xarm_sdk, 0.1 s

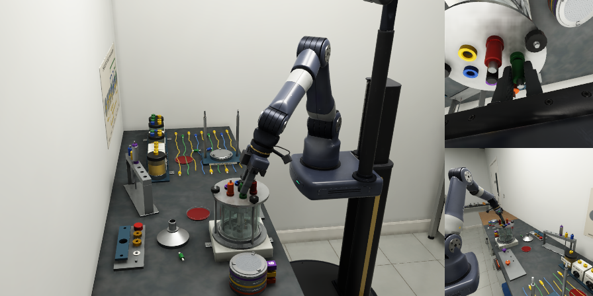R 451 392 1085, 35 0 -94, -1 100 -1, 19. Base. Camera 673 1534 1713, -12 -91 -39, -99 13 0
arm.set_servo_cartesian([450.8, 391.8, 1084.5, -179.6, 20.7, -179.5])
arm.set_gripper_position(144)
base.move(0.0, 0.0, 0.0)

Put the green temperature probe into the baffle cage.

arm.set_servo_cartesian([450.4, 391.0, 1077.8, -179.6, 20.7, -179.4])
arm.set_gripper_position(84)
base.move(0.0, 0.1, 0.0)
